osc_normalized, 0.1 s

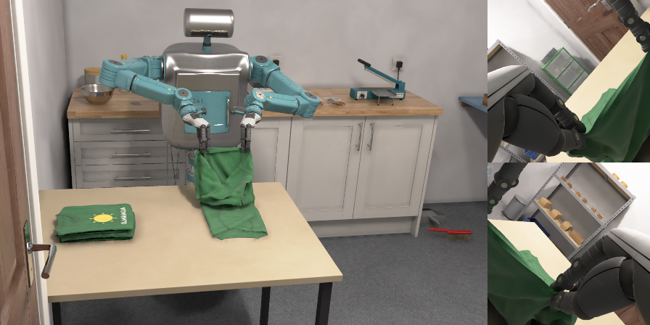R 596 -80 190, 37 12 -92, 88 28 39, 0, tips 15 37 125, 24 47 125, 3 46 125. L 597 66 189, 37 -12 -92, -87 30 -39, 0, tips 13 -38 125, 21 -47 124, 3 -48 125. Base. Camera 2483 -382 856, -91 22 -35, 21 98 5

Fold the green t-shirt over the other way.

[-0.067, -0.001, -0.043, 0.013, -0.023, 0.000, 1.00, 0.000, 0.000, 0.000, 0.000, 0.000, 0.000, 0.000, 0.000, 0.000, -0.065, 0.001, -0.047, -0.014, -0.024, 0.000, 1.00, 0.000, 0.000, 0.000, 0.000, 0.000, 0.000, 0.000, 0.000, 0.000, 0.000, 0.000, 0.000]
